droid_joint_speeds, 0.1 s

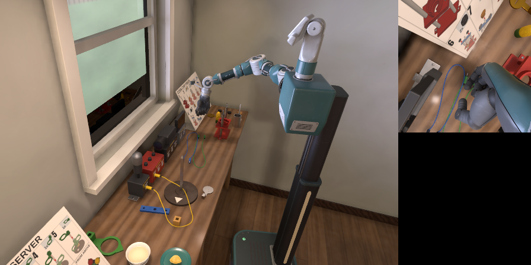R joints 70 74 -96 74 -76 56 -79, 510 -445 157, 29 71 -64, -13 -63 -76, 9, tips 18 30 107, 18 64 108, 6 43 74, -10 40 66, -21 39 60. Torso joints 843. Base. Camera 409 1136 1006, 4 -85 -52, -99 -8 6

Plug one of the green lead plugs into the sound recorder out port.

[0.05, 0.07, -0.13, 0.42, -0.68, -0.18, 1.22, 0.91, 0.000, 0.000, 0.000, 0.000, 0.000, 0.000, 0.000, 0.000, 0.000, 0.000, 0.000, 0.000, 0.000, 0.000, 0.000, 0.000, 0.000, 0.000, 0.00]
